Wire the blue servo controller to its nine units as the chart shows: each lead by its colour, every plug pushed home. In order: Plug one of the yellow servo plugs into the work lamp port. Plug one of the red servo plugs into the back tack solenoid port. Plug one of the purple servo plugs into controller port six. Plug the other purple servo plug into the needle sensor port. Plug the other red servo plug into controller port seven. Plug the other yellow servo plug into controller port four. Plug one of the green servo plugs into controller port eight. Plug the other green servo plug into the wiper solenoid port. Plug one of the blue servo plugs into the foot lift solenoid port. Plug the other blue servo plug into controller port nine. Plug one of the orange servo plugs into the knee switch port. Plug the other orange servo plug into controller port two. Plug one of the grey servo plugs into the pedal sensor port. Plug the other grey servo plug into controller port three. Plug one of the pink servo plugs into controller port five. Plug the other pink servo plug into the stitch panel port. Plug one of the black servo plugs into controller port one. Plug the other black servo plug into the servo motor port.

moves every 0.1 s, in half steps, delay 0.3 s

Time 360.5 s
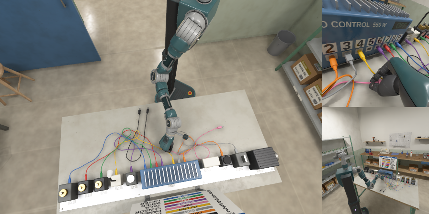C567 R514781295523595479432500426000t517540625i521553626m506544564r490541557l478541552e497733404

R480500567500522500500t502516494i501485494e480492547
R478500564500522500500t502514495i501487495e460480537
R479500558500520500500t502514496i502488496e453476530
R483500548502514499500t502517495i502486495e463480520
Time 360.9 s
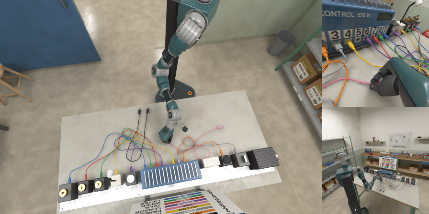C567 R512781309520595476423499436000t514539625i517552626m506545563r490543556l478542551e498735416

R489500533502510499500t502514496i502488495e477486512
R496500518e489492506
hold
hold
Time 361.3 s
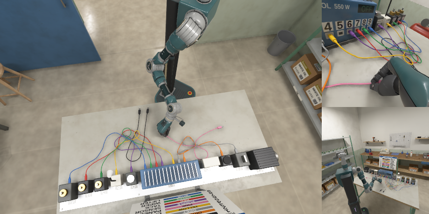C567 R508780319517595473416500446000t513540625i516553626m506545563r490543556l478542551e490731423

hold
hold
hold
hold
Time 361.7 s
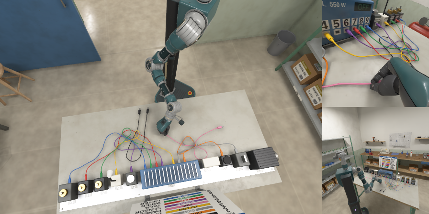C567 R507781321516595473415500447000t514540625i516552626m506545563r490543556l478542551e489730424

R503502500
hold
Rt502515495i502487495
Rt503517494i503485494
Rt503519493i503483493
Rt503521492i503481492
